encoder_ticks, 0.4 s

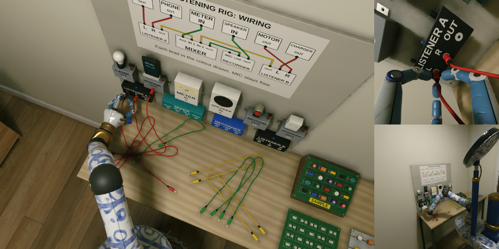R joints -36 53 11 94 46 -68 151, 665 353 108, 100 2 -7, -7 1 -100, 22, tips 0 -19 133, 16 9 133, -16 10 133. Torso joints 461. Base. Camera 199 -103 1282, 35 13 -93, 38 -92 1
1634,2651,2174,3122,2576,1277,3766,22,0,-19,133,16,9,133,-16,10,133,461,0,0,2048

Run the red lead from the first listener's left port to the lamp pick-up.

1600,2592,2178,3215,2612,1236,3782,26,0,-21,133,18,10,133,-18,11,133,461,0,0,2048
